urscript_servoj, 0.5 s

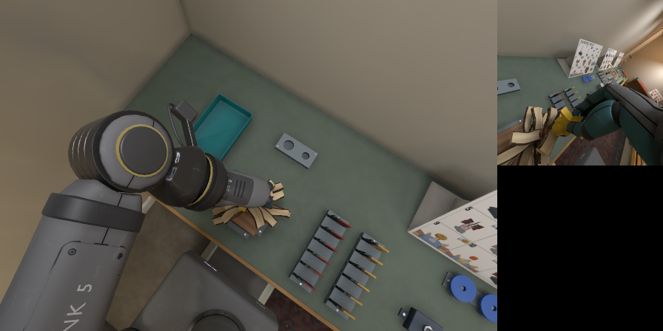R joints 48 -19 74 101 -18 87 95, 366 135 358, 0 0 -100, 35 -94 0, 9, tips 13 28 105, 17 50 105, 3 49 106. Torso joints 573. Base. Camera 333 113 729, 19 13 -97, 57 -82 0
servoj([0.8464, -0.3355, 1.2914, 1.7641, -0.3107, 1.5156, 1.6575])
rq_move(227)
set_thumb([0.013, 0.028, 0.105])
set_index([0.017, 0.050, 0.105])
set_middle([0.003, 0.049, 0.106])
set_torso([0.573])
set_base([0.000, 0.000, 0.0000])

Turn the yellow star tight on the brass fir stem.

servoj([0.0440, -0.5121, 0.3662, 2.1067, -0.0261, 0.9035, 0.3769])
rq_move(174)
set_thumb([0.013, 0.018, 0.105])
set_index([0.017, 0.059, 0.105])
set_middle([0.003, 0.060, 0.106])
